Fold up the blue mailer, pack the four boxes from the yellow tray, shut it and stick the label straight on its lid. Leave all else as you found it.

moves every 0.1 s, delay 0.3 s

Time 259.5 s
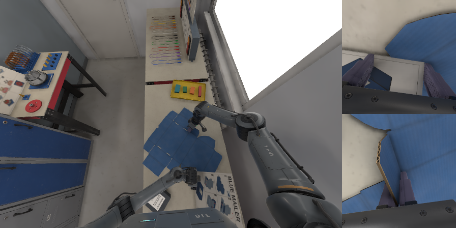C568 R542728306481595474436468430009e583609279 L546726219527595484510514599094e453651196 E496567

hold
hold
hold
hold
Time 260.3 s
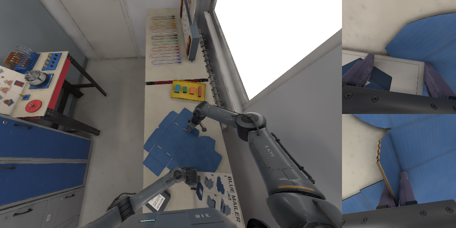C568 R542728306481595475436468430010e583609278 L546726219528595484510513599094e452651196 E496567

hold
hold
hold
hold
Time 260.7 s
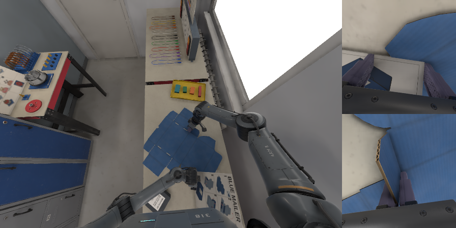C568 R542728306481595475436468430010e583609278 L546726219528595484510513599094e452651196 E496567

hold
hold
hold
hold
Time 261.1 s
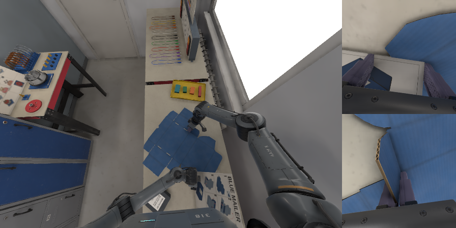C568 R542728306481595475436469430010e583609279 L546726219528595484510514599094e453651196 E496567

hold
hold
hold
hold
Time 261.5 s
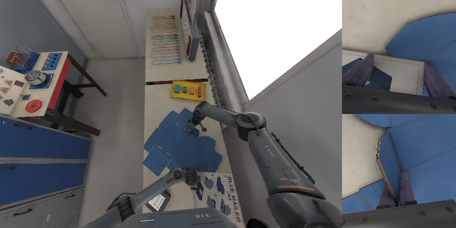C568 R542728306481595475436469430010e583609278 L546726219528595484510514599094e452651196 E496567

hold
hold
hold
hold
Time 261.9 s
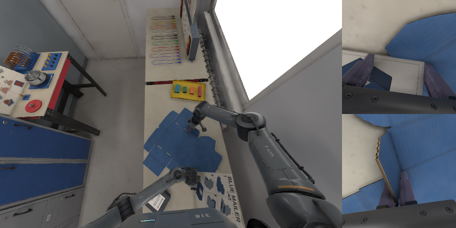C568 R542728306481595475436469430009e583609279 L546726219528595484510513599094e452651196 E496567

hold
hold
hold
L499502496498499500500
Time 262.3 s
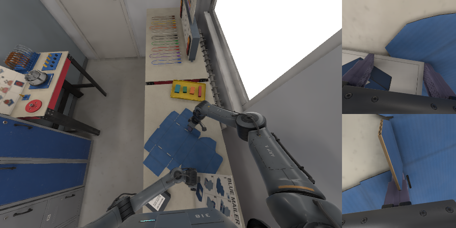C568 R542728309482596478435472429000e583609279 L546726216527595482511515598093e453651196 E496567

hold
hold
L500500500500500500500
hold
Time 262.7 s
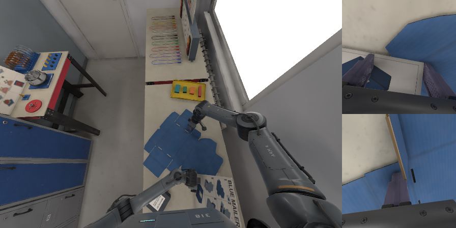C568 R543728310482596479435473429000e583608279 L546726215527594482510516598094e453651194 E496567

hold
hold
hold
hold
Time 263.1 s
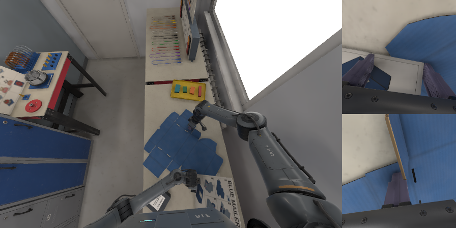C568 R542728309482596479435473429000e583608279 L546726215527595482509516598093e452651194 E496567

hold
hold
hold
hold
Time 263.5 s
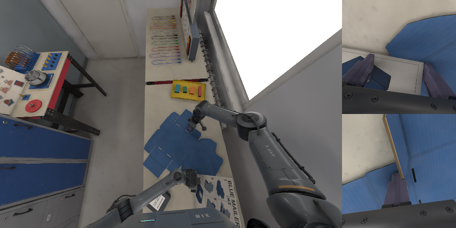C568 R543728310482596479435473429000e583608279 L546726215527594482510516598093e452651194 E496567

hold
hold
hold
hold
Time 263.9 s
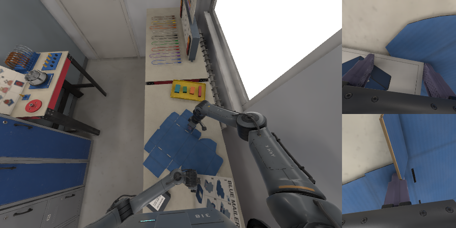C568 R543728309482596479435473429000e583608279 L546726215527594482510516598093e452651194 E496567

hold
hold
hold
hold
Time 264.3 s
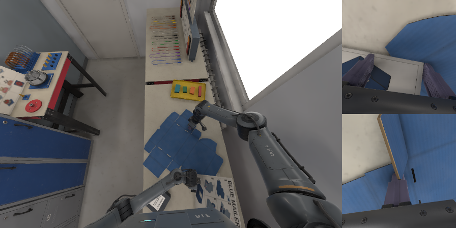C568 R543728309482596479435473429000e583608279 L546726215527594482510516598093e452651194 E496567

hold
hold
hold
hold
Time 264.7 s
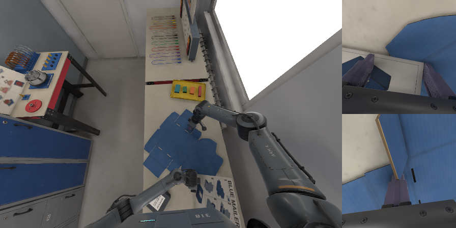C568 R543728309482596479435473429000e583608279 L546726215527594482510516598093e452651194 E496567

hold
hold
hold
hold
